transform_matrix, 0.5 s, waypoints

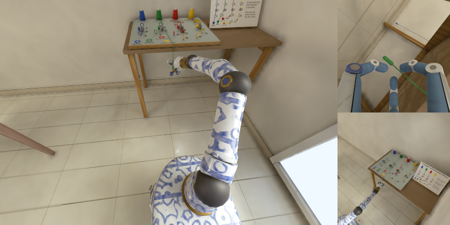R 827 13 649, 81 27 -52, 49 16 85, 28, tips 0 -22 133, 19 11 132, -19 11 133. Base. Head -6 51. Camera 15 143 1125, 62 -7 -78, -11 -99 0
matrix: -0.313 0.494 0.811 0.827 0.950 0.161 0.269 0.013 0.003 0.855 -0.519 0.649; gripper: 0.028; thumb: 0.000 -0.022 0.133; index: 0.019 0.011 0.132; middle: -0.019 0.011 0.133
base: 0.000 0.000 0.000
head: -0.113 0.897

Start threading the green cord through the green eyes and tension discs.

matrix: -0.313 0.500 0.808 0.842 0.950 0.157 0.271 0.017 0.009 0.852 -0.524 0.651; middle: -0.019 0.011 0.132
head: -0.111 0.897
